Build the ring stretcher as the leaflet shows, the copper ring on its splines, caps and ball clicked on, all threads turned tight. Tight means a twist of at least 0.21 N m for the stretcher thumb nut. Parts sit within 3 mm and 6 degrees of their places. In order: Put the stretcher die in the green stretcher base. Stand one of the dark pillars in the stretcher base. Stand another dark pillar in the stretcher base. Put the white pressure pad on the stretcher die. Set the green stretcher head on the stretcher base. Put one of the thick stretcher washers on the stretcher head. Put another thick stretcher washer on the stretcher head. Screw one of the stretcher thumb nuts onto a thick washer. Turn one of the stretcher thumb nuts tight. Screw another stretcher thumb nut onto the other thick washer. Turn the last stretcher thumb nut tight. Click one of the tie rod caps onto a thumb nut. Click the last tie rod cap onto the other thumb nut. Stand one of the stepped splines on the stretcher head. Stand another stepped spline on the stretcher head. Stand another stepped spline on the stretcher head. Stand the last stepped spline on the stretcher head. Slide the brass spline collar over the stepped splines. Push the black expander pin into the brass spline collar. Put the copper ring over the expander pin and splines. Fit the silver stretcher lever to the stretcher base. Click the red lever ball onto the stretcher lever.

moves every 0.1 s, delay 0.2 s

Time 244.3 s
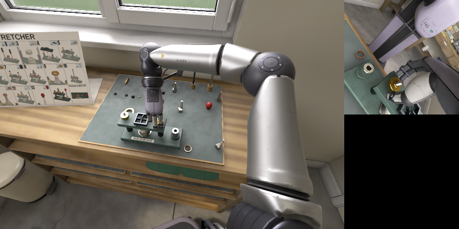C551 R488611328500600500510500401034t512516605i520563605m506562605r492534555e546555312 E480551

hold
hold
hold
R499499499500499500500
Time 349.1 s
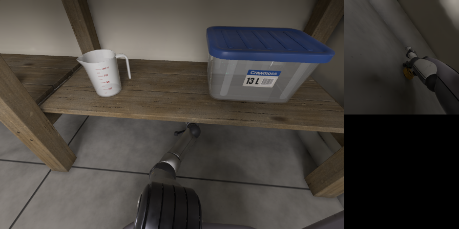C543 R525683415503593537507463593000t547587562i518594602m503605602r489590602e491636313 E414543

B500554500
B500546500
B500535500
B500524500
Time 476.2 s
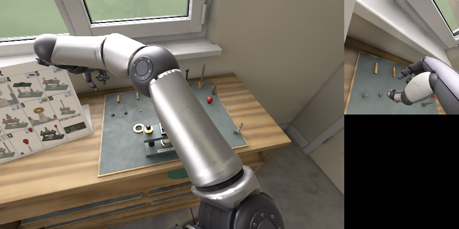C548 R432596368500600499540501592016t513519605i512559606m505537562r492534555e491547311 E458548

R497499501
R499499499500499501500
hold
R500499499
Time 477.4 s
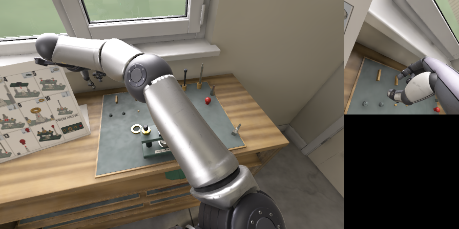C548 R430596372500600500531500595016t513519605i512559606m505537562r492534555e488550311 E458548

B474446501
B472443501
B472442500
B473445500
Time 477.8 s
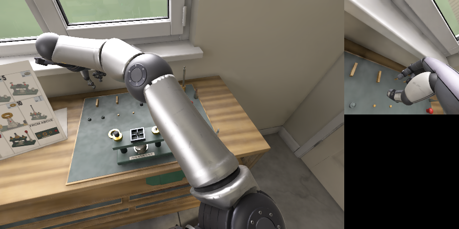C548 R429596372500600500531500595016t513519605i512559606m505537562r492534555e489550311 E458548

B476450501
B479458501
B484468501
B490480500
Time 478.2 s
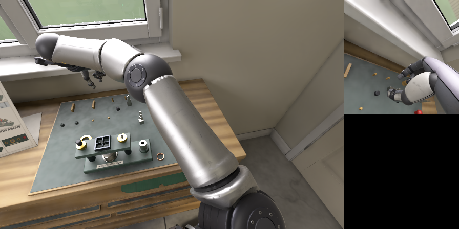C548 R429596372500600500531501595016t513519605i512559606m505537562r492534555e485550310 E458548

B496491500
hold
hold
hold
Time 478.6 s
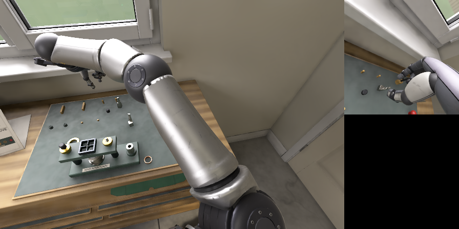C548 R429596372500600500531500595016t513519605i512559606m505537562r492534555e487550311 E458548

hold
hold
hold
hold
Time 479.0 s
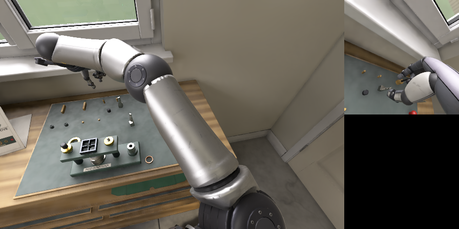C548 R429596372500600500531500595016t513519605i512559606m505537562r492534555e488550311 E458548

E509500
E533500
E565501
E591502
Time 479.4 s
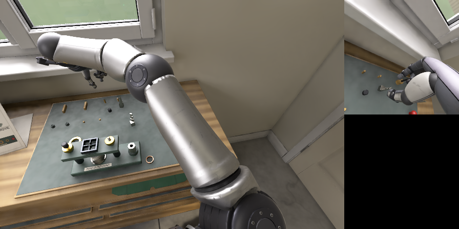C548 R432596373500600500533500595016t513519605i512559606m505537562r492534555e490550311 E459548

E601502
E588502
E558501
hold
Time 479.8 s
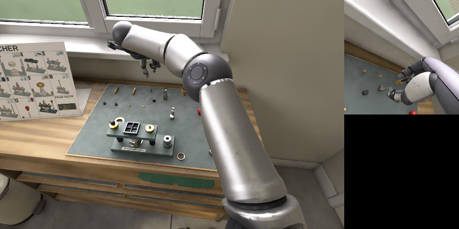C549 R487596388500600500564500577016t513519605i512559606m505537562r492534555e520550309 E479548

hold
hold
hold
hold
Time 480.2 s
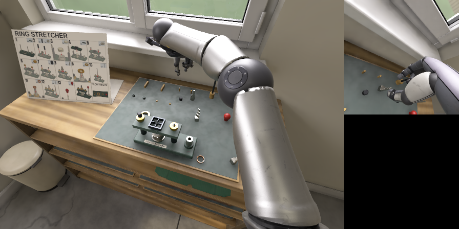C549 R510596388500600500575500567016t513519605i512559606m505537562r492534555e531550305 E488549

hold
R499505499500497500500
R499513499500493500500
R499525499500488500500
R499535499500485500500
R499545499500483500500
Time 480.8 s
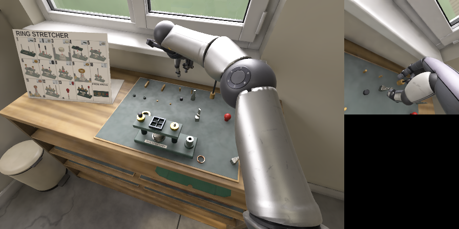C549 R510598388500600500572500570016t513519605i512559606m505537562r492534555e532550305 E488549

R499552498500482500500
R499554498500483500500
R499551498501485500500
R499543498501489500500
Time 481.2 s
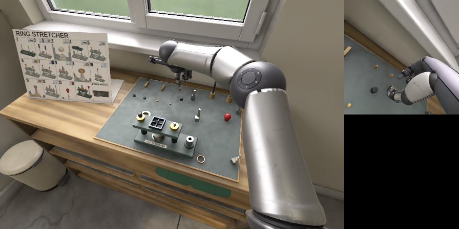C549 R510613388500600499558500581016t513519605i512559606m505537562r492534555e538552306 E488549

R499533499501493500500
R499521499500496500500
R499510499
hold
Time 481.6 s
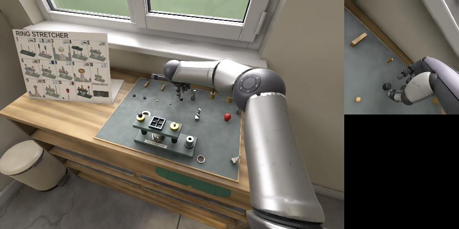C549 R510627388500600500548500588016t513519605i512559606m505537562r492534555e541557308 E488549

hold
hold
R501506499t499505500i500494500
R502512500t500506500
R502514500i501493500
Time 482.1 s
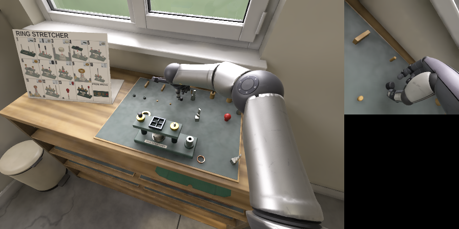C549 R510628388500600500547500588016t513519605i512559606m505537562r492534555e541558308 E488549

R501512500t500505500i501493500
Rt500505500i501493500
Rt500505500i501493500
Rt500503499i500495498
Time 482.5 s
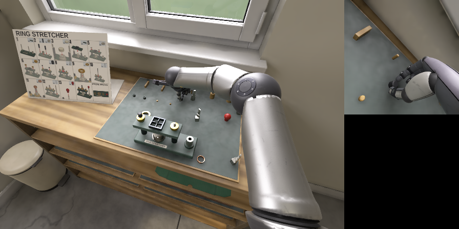C549 R511632388500600500547500588007t513525605i513552606m505537562r492534555e540560309 E488549

Rt501507497i501491496m500499498r500500498
Rm500500497
Rr500500497
Rt501505499i501495499m500500497
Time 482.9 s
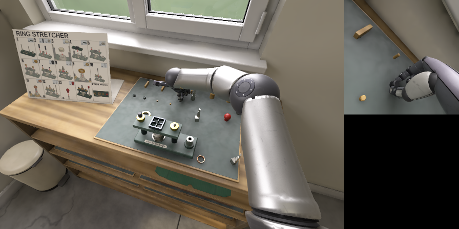C549 R511633388500600500547500588005t513526605i513550606m505537562r492534555e540560309 E488549

Rt501504499i501496499r500500498
R499494496m500500498r500501498
R498488492
R497481482t500505499
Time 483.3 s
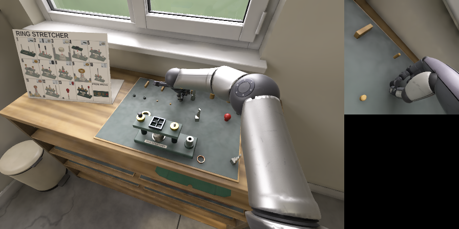C549 R511633388500600500547500588005t513526604i513550606m505537558r492534552e540560309 E488549

R495476471
R493469457
R491465446
R490462439
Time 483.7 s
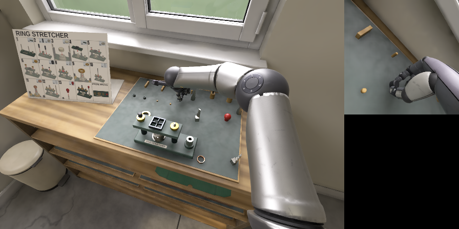C549 R510629384500600500547500588005t513526604i514550606m505537557r492535551e543555307 E488549

R490461435
R490460433t501506499i501494498
R489461432i501493498m500500499
R489461432t501508498r500500499
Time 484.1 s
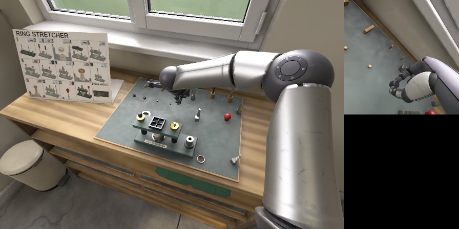C549 R507618367500600501547499588005t513526604i514550606m505537557r492535551e549542300 E488549

R489462433i501493498m500500498r500501498
R490465437
R491470444m500500498
R493478455
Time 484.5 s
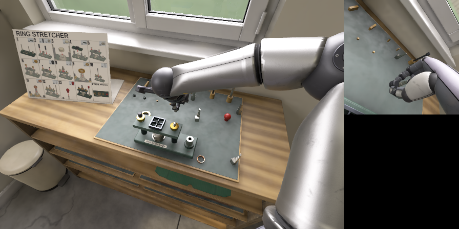C549 R504606346500600501547499588004t513526605i514549606m505537556r492535550e554532291 E488549

R494485467
R496497479
R497506489t501506498i500493498
R498508495t501504499i500495499m500500501
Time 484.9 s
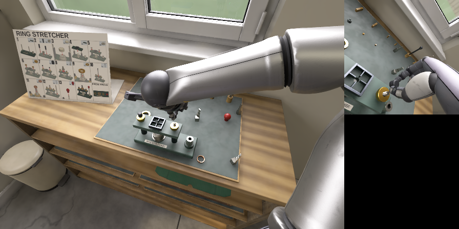C549 R501598331500600501547499588004t513527604i514549606m506537554r492536549e556526283 E488549

Rm500500502r500499501
hold
Ri501495498m500500502r500499502
hold
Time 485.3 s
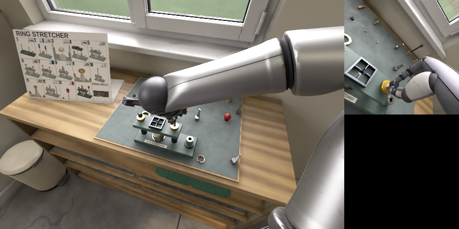C549 R501599328500600500547500588005t513526604i513550606m506537555r492535549e555526283 E488549

hold
R501501500
R503502501
hold
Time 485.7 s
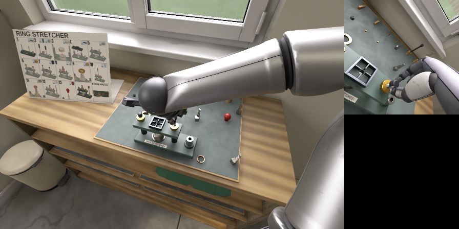C549 R501600328500600500547500588005t513526605i513549606m506537557r492534551e555526283 E488549

R502502500
R500504500
R499506500
R499505500
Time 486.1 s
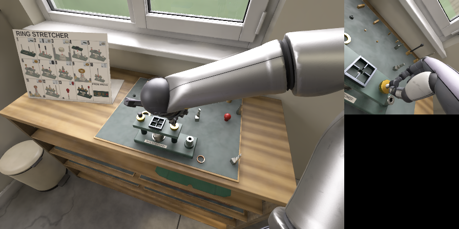C549 R502600328500600500547500588005t513526605i513549605m506537557r492535551e556526283 E488549

hold
hold
hold
R501502499500500506500t500504499i500497499
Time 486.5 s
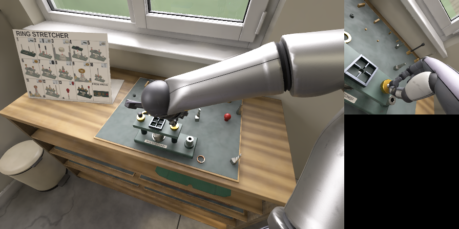C549 R502602328500600500547500588005t513526605i513549605m506537557r492535551e556527284 E488549

R502504499500500510500t500501500i500499500
R502504499500501510500t500499500i500501500
Rt500498500i500502500
R500501500500502503500t500497500i500503500
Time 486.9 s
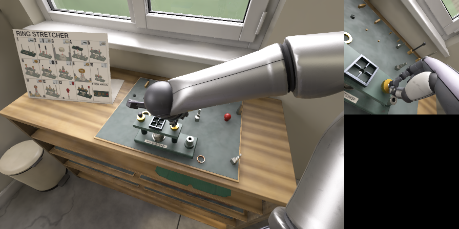C549 R502603328496600500547502588005t513526605i513549606m506537557r492535551e558527284 E488549

R499499499500502501500t500496500i499505500
R498493498500502499500t500495500i500508500m500500502r500500502
R497486496500501498500t500497500m500499503r500499503
R493483493500500495500i500504500m500499503r500499504
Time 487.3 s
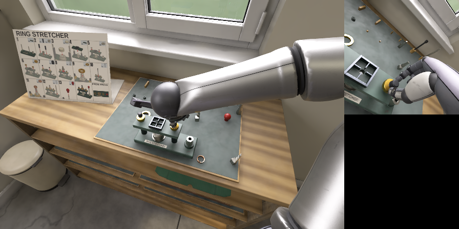C549 R502603328490600500548505587010t513522605i513552606m506537557r492535551e561528284 E488549

R491485489500500493500m500499503
R490492488500500493500m500500503
R491500489500500494500
R493504492500500495500
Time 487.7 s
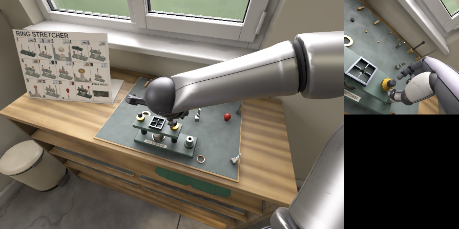C549 R501599326495600500549502587015t513520605i513559605m506536561r492533555e557525282 E488549

R496507496
R498507498
R499507499
R500508499i500501500
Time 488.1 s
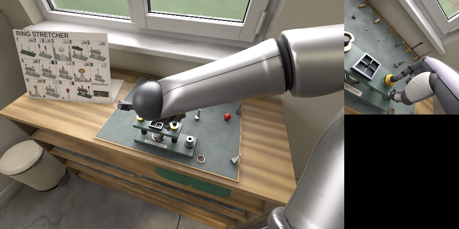C549 R499600324500600500549500587016t513519605i513559605m506536562r492533555e553525283 E488549

R500509499
hold
hold
R500503500
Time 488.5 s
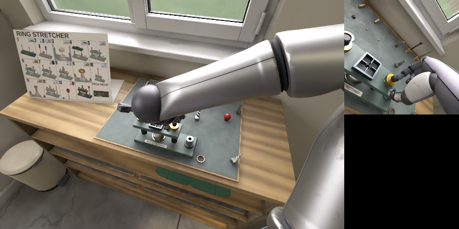C549 R499600324500600501549499587016t513519605i513559605m506536563r492533555e553525283 E488549

R500499500
R500494500i499501501
R500491500
R499491500
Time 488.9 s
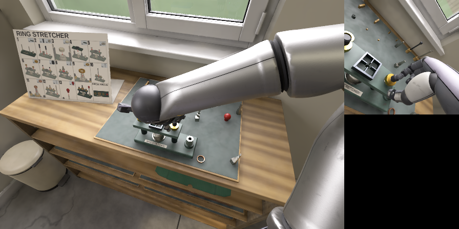C549 R499600324501600501549499587016t513519605i513559605m506536563r492533555e553525283 E488549

R499493499i500499500
hold
hold
hold
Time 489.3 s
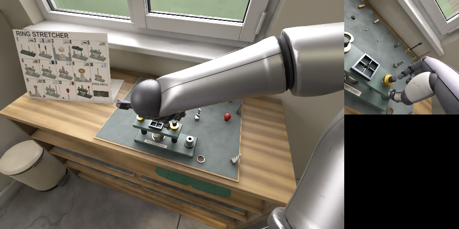C549 R499598324500600500549500587016t513519605i512560606m506536563r492533555e554524282 E488549

hold
R506501498500506500500t500506500i501493500
R514502496500512500500
R525505493500521500500
R533507490500527500500t500504499i500495499
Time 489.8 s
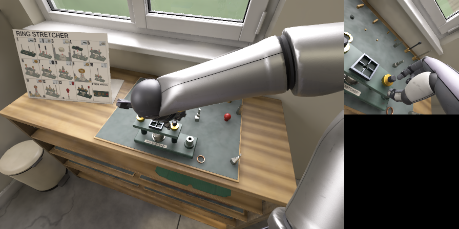C549 R500598323500600500552500586012t513522605i513556606m506536563r492533555e554524282 E488549

R539510489500532500500t500502500i500499500
R542512487500535500500
R544513487500537500500i500501500e508499494
R545513487500538499500e510500495
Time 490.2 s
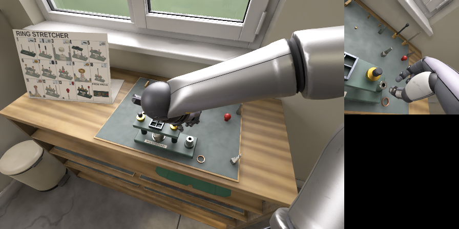C549 R510600321500600500574500568005t513526604i513552606m506536563r492533555e556524280 E488549

R545514487500538499500
R545515487500538499500
R545515487500538499500
R544515486500537499500
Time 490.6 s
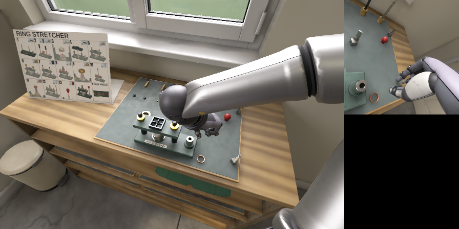C549 R524605317499600500595501532005t513526605i513552605m506536563r492533555e559524279 E488549

R544515486500537499500
R544515486500537499500
R542515487500536500500
R539515488500533500500
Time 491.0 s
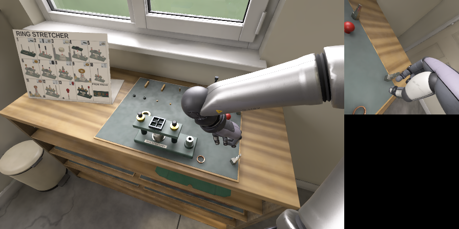C549 R539610313500600500600500492005t513526605i513552605m506536563r492533555e565526278 E488549

R532514490500527499500
R524511493500520499500
R514507495500513499500
hold
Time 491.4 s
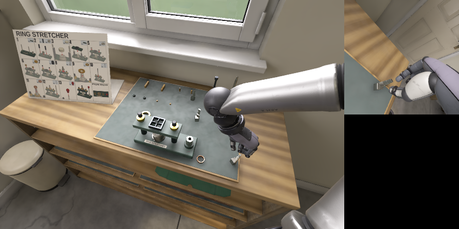C549 R551615309499600500591501458005t513526605i513552605m506536563r492533555e572530276 E488549

hold
hold
R499500500
hold
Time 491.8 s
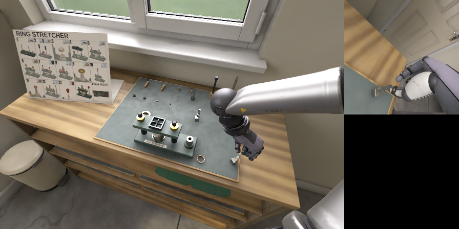C549 R553616308500600500587500451005t513526605i513552605m506536563r492533555e574531275 E488549

R499501500
R499504500500499500500
R499509499
R499512499
R499512499
R499509500
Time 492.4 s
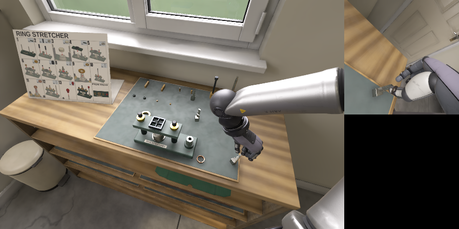C549 R553617308500600500587500451005t513526605i513552605m506536563r492533555e574531276 E488549

hold
hold
hold
hold
